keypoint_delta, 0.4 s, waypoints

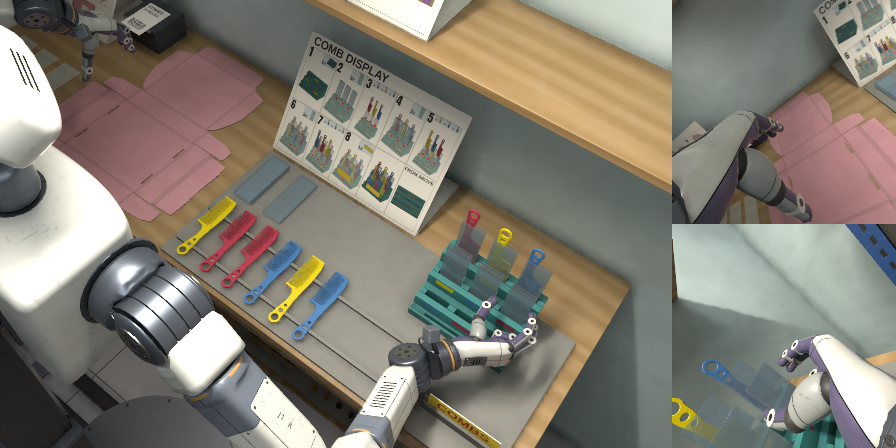R 373 1119 615, 55 1 84, 83 -8 -55, 58, tips 15 10 124, 24 83 125, 7 83 126, -10 42 60, -22 40 55. L -426 977 1102, 0 100 0, -61 0 -79, 96, tips 15 12 123, 21 -106 124, 4 -106 125, -13 -107 122, -28 -104 102. Camera 1272, 4 81 58, 100 -4 0

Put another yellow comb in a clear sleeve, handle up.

R482481470411546501411494569t500500500i500500500m500501500r500499505l501499503 L501500500500500501500500501
